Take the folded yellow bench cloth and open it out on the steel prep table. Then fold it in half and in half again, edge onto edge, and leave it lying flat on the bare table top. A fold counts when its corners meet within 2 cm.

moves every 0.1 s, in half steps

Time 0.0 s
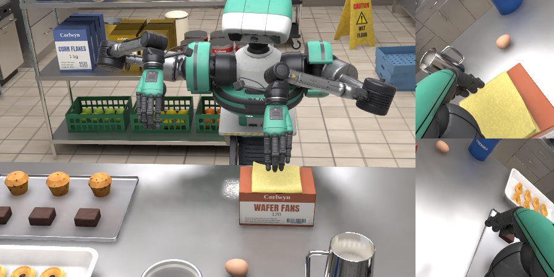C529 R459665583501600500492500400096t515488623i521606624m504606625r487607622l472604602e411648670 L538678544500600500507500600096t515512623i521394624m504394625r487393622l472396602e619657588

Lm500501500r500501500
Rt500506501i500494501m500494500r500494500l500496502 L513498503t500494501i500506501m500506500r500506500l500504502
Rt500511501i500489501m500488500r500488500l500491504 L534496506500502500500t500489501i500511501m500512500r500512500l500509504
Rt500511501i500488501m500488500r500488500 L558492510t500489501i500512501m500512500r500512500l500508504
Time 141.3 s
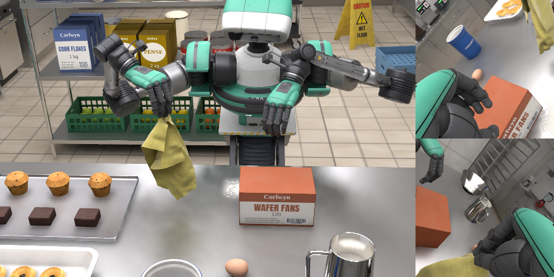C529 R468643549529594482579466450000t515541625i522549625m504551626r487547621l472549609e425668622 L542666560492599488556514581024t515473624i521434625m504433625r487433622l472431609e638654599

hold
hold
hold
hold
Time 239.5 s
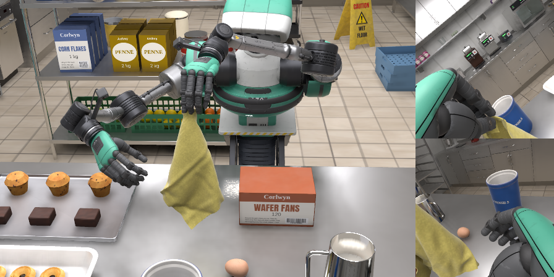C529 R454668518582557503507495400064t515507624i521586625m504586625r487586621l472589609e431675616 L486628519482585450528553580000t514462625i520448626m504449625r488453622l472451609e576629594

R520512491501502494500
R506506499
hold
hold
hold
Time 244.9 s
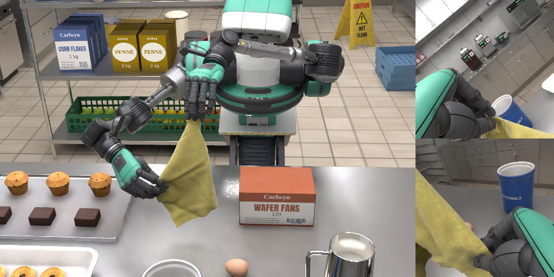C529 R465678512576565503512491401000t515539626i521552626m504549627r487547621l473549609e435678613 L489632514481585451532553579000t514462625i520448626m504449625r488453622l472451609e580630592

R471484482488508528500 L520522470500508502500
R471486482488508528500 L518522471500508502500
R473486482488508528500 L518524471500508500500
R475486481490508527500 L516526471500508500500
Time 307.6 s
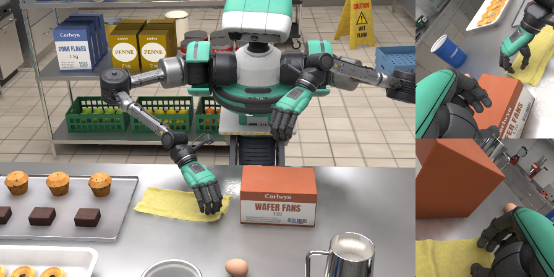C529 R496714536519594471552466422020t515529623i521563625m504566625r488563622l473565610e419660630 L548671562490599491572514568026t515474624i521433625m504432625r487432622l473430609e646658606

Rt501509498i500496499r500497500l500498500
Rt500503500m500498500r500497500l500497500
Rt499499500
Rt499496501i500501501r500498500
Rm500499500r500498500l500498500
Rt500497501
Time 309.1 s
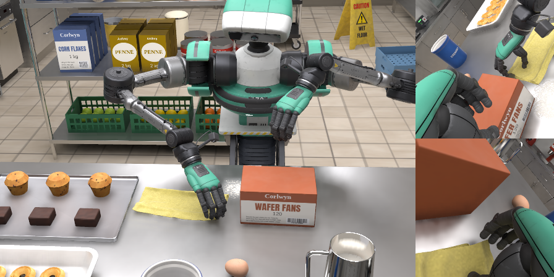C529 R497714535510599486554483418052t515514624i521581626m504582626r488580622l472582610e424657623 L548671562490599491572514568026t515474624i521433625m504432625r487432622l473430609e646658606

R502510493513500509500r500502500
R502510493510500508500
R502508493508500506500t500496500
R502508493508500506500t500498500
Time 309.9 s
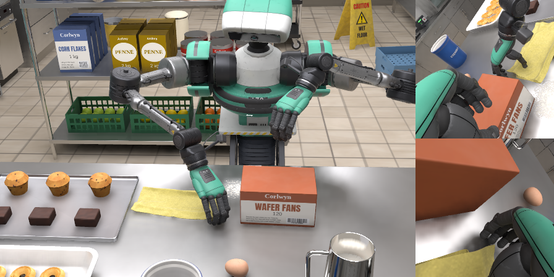C529 R499716533501600500555499417061t515506625i521581626m504581625r488582622l473583610e430654616 L548671562490599491572514568026t515474624i521433625m504432625r487432622l473430609e646658606

Rt500507500
Ri500501500
Rt500505500
hold
R500502498t500504500i500496500m500496500r500496500l500498500
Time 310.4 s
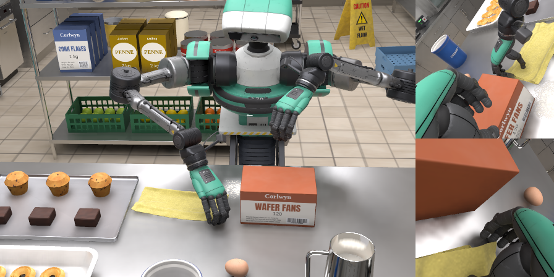C529 R498716533501600500556500417055t515512625i521581626m504582625r488582622l473583610e430654616 L548671562490599491572514568026t515474624i521433625m504432625r487432622l473430609e646658606

R500492498t500505500i500495500m500495500r500495500l500497500
R500480500t500505500m500495500r500495500l500497500
R499466504t500505500i500494500m500495500r500495500l500497500
R498464509498504500500t500504500i500495500m500495500r500495500l500497500
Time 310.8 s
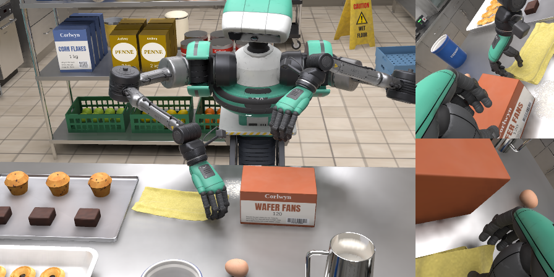C529 R498711533501600500555500417043t515517625i521575626m504575625r488575622l473579610e430652616 L548671561490599491572514568026t515474624i521433625m504432625r487432622l473430609e646658606

R499474511491510498500t500504500i500494500m500495500r500495500l500497500
R497486513484516496500t500505500i500494500m500495500r500495500l500497500
R498494515484518494500t500505500i500494500m500495500r500495500l500497500
R498496515484518492500t500505500i500494500m500495500r500495500l500496500
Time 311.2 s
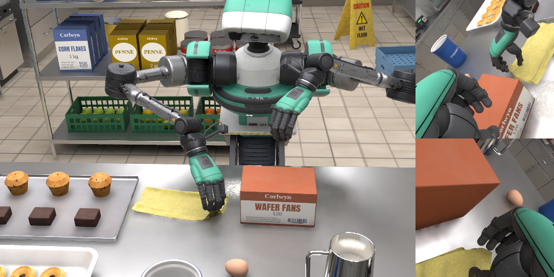C529 R498708535503599490545489411031t515523625i521567626m504569625r488569622l473576610e426651621 L548671561490599491572514568026t515474624i521433625m504432625r487432622l473430609e646658606

R498498517484516492500t500505500i500494500m500495500r500495500
R498498519484516494500t500505500i500494500m500495500r500495500l500496500
R498498519484518494500t500505500i500494500m500495500r500495500l500496500
R498498519484518494500t500506500i500494500m500495500r500495500l500496500
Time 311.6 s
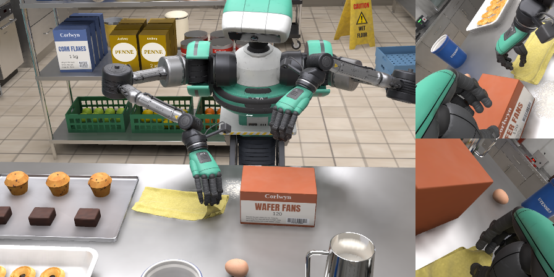C529 R497708539506597477532476408019t515528625i521560626m504563626r488563622l472571610e422654626 L548671561490599491572514568026t515474624i521433625m504432625r487432622l473430609e646658606

R498498517484518494500t500505500i500495500m500495500r500495500l500495500e488510517
R498500517484518494500t500506500m500494500r500495500l500495500
R500500516484518494500t499506500r500496500l500494500
R499506515486514495500t500503499i500497499m500499499r500494500l500492500
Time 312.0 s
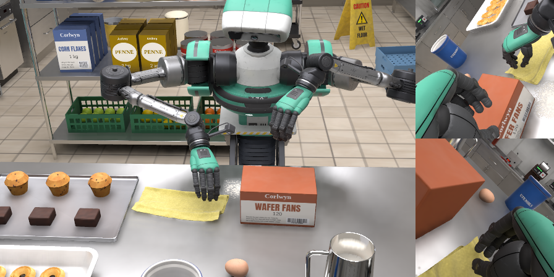C529 R497708542506593465519464408007t515535625i521556626m504557626r488558622l472565610e420657629 L548671561490599491572514568026t515474624i521433625m504432625r487432622l473430609e646658606

R500512508493508496500t500502500i500500499m500499500r500499500
R499520502498502499500t500502500
R500524500i500502500
R500522500
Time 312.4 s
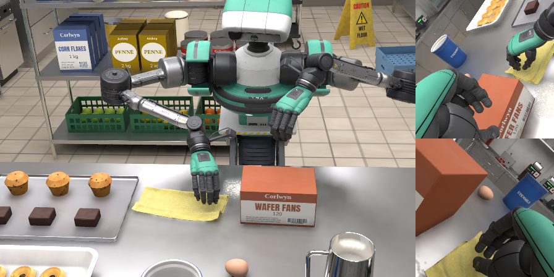C529 R497712542507593463517462409004t515537625i521556625m504556626r488557622l472559610e420660630 L548671561490599491572514568026t515474624i521433625m504432625r487432622l473430609e646658606

R500512502
hold
hold
R501504506506500501500
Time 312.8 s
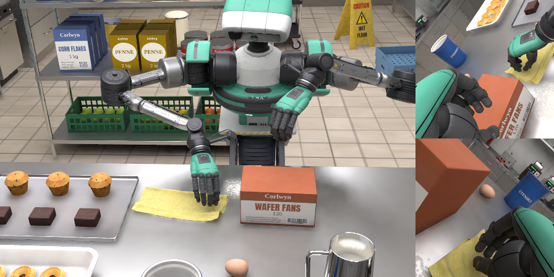C529 R497713543507593463517463409004t515538625i521556625m504556626r488557622l472559610e420661629 L548671561490599491572514568026t515474624i521433625m504432625r487432622l473430609e646658606

R504508509511500501500
R503510505509500502500
R500510502
R498508500
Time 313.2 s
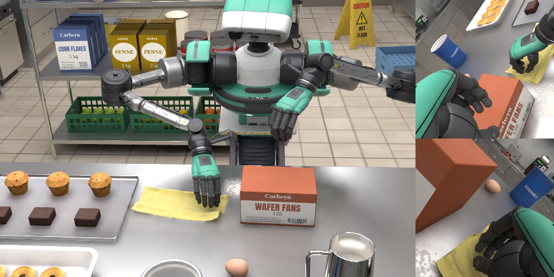C529 R497715544506595468517468407003t515538625i521556625m504556626r488557622l472559610e420660628 L548671561490599491572514568026t515474624i521433625m504432625r487432622l473430609e646658606

hold
Rt500498500
hold
R500502500
R500502500t499497500
Rt499494500i500503500m500503499r500503500l500503500
Rt499487500i500508500m500509499r500509500l501507500
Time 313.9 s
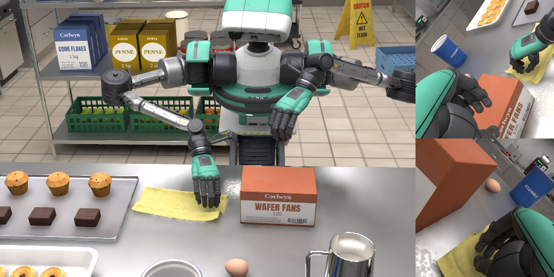C529 R497715544506595468517468407005t515538623i521558625m504557625r488558622l472561610e420660628 L548671561490599491572514568026t515474624i521433625m504432625r487432622l473430609e646658606

R500504498t499482500i500511500m500511500r500509500l500510500
R501502496504500499500t500481501r500508500
R501504494508500500500t500482501
R501504494511500503500t500485502
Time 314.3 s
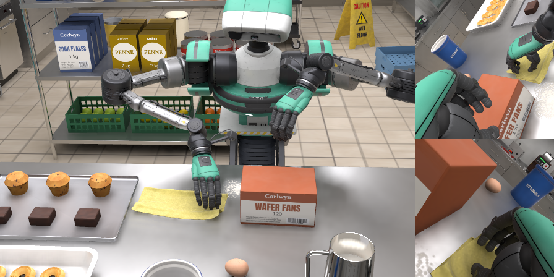C529 R497715543506596471517471406027t515526622i521568625m504567625r488568622l472570610e421660627 L548671562490599491572514568026t515474624i521433625m504432625r487432622l473430609e646658606

R501506494513500503500t500487502r500501500l500501500e509484485
R500506492513500503500t500498502m500499500r500496500l500496500
R500508492511500501500t501507500i500497499m500498499r500495500l500495500
R501508494509500502500t501512499i500495499m500497499
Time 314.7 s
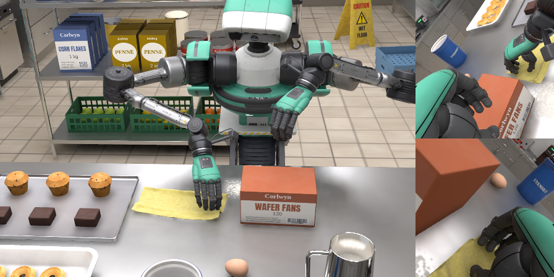C529 R498715542504598479518478404028t515525624i521567625m504567625r488565622l472567610e423657624 L548671562490599491572514568026t515474624i521433625m504432625r487432622l473430609e646658606

R500506492509500502500t501511498
R502504491509500502500m500498500r500498500l500498500
Rt499491502i500504501m500503501r500505500l500505500
Rt499488503
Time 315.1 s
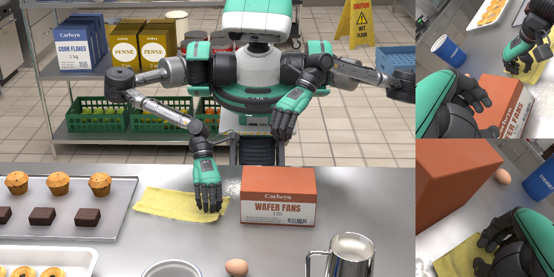C529 R498716541503599484518484403018t516533622i521565625m504566625r488565622l472567610e425656622 L548671561490599491572514568026t515474624i521433625m504432625r487432622l473430609e646658606

R500498500500500500500t499486503
R498502500t499488502
Rr500501500
Rt499492502
hold
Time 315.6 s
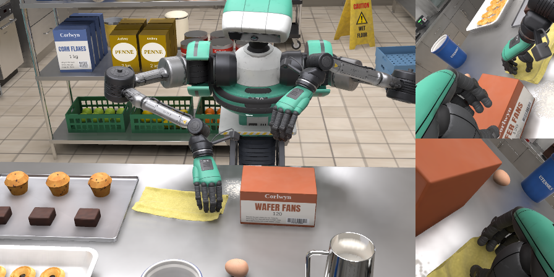C529 R498715540503599484518484403028t515525624i521567625m504568625r488568622l472570610e425655622 L548671562490599491572514568026t515474624i521433625m504432625r487432622l473430609e646658606

Rt500490501i500504500m500504500r500503500l500504500
R500508500502500501500t500485500i500508500m500508500r500508500l500508500
Rt500484500
R500510498504500501500t500486499
